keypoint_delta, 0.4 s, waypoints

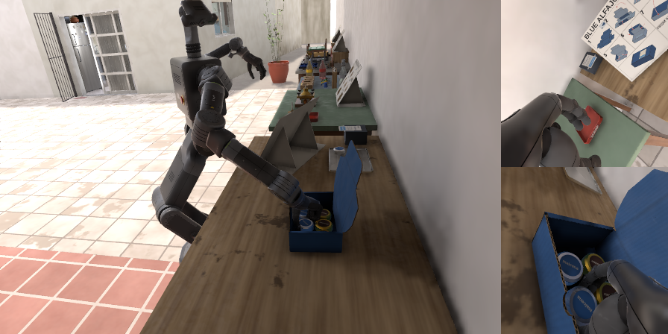R 131 642 899, 0 100 1, 78 0 62, 50, tips 15 16 124, 24 81 125, 6 80 125, -10 43 56, -22 42 51. L 14 322 1950, 14 96 22, -85 1 53, 44, tips 15 -17 124, 23 -76 125, 6 -76 125, -10 -40 67, -21 -39 59. Base. Camera 664, -3 42 91, 100 8 0

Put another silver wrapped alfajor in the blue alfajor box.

R500500500494501495506501504t500496500i500504500m500504500r500499501l500500500 L500500500496500502504499497t500500500i500500500m500500500r500500500l499500499 B500500500
